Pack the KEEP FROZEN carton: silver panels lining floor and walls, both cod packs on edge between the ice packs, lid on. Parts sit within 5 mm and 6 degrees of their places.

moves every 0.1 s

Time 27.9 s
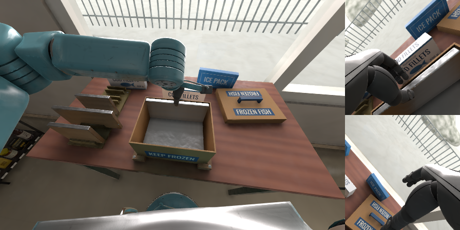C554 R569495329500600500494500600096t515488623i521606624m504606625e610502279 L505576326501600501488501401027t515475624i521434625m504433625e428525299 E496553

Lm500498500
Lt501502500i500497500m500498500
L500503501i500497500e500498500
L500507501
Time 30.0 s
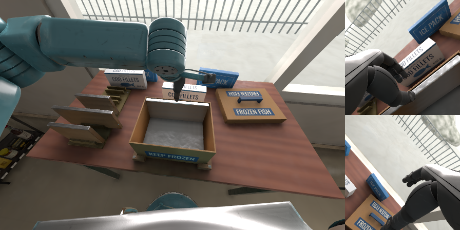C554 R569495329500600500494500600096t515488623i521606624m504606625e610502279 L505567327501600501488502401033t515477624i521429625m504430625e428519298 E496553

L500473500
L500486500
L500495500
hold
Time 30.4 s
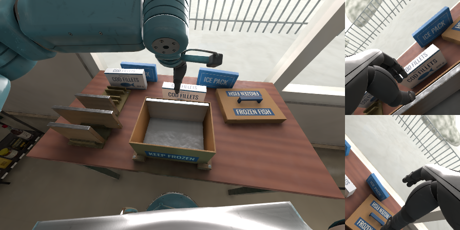C554 R569495329500600500494500600096t515488623i521606624m504606625e610502279 L505560327501600501488501401033t515477624i521429625m504430625e429516297 E496553

hold
B499500501
B493496511
B482488528
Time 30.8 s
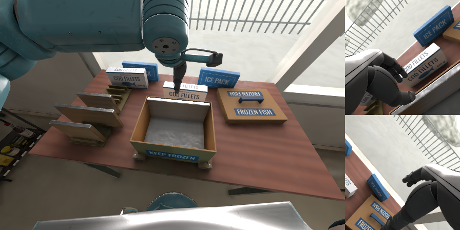C554 R569496329500600499494501600096t515488623i521606624m504606625e610502278 L505560327501600501488501401033t515477624i521429625m504430625e429516298 E496553

B473481544
B469478550
B471480545
B480486532
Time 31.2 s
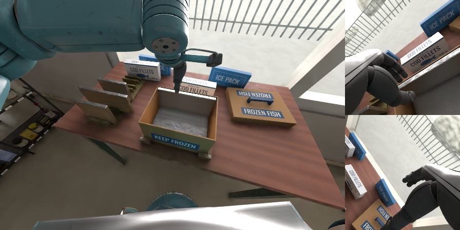C553 R569495329500600500494500600096t515488623i521606624m504606625e610502279 L505560328501600501488501401033t515477624i521429625m504430625e429516299 E496553

hold
hold
hold
hold
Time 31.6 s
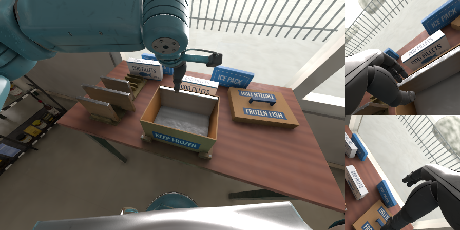C554 R569496329500600500494500600096t515488623i521606624m504606625e610502278 L505560327501600501488501401033t515477624i521429625m504430625e429516297 E496553

hold
hold
hold
R505509498e508503494 L488500503500501500500t500497500i500502500m500502500
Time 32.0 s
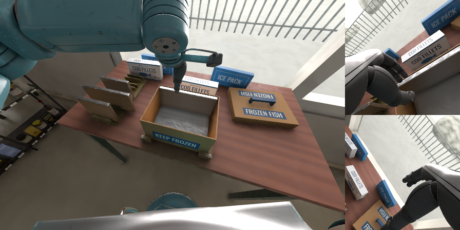C554 R569496329500600500494500600096t515488623i521606624m504606625e610502278 L505560327501600501488501401033t515477624i521429625m504430625e429516297 E496553

R511519496e518509486 L475500506500502500500i500501500m500501500
R517529494e527516478 L462500510500502500500t500493499i500504500m500502500
R522537493e530521474 L453501513499503500500t500499500i500499500m501500500
R525541492e529528475 L449501514499504500500t500496499i500503499m500502499
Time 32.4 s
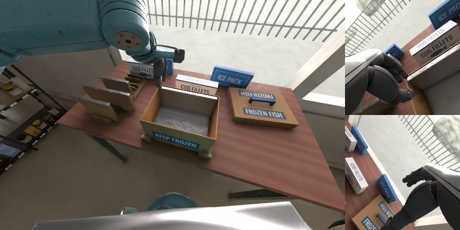C554 R577509326500600500494500600096t515488623i521606624m504606625e620508270 L488560332501600501484501401026t515472624i521431625m504431625e414518294 E496553

R525542492e526532476 L448501513500504500500t500502500i500501500m500501500
R524542492e523529473 L447501514500503501500i500501501
R524542492 L447501514499503501500
R525542492 L448500514499504500500
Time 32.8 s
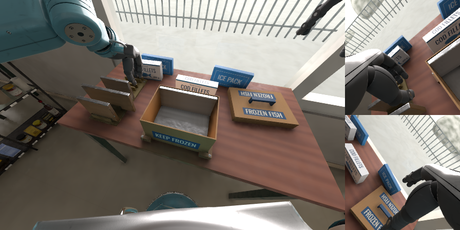C554 R588527323500600500494500600096t515488623i521606624m504606625e630521259 L466561338500600500479500402027t515474624i521432626m504432625e396522285 E496553

R525542492 L448500514500504500500
R525541492 L448501514500503500500
R524539492 L448502513500503501500e477506477
R519533493 L449504514500504501500e480505478
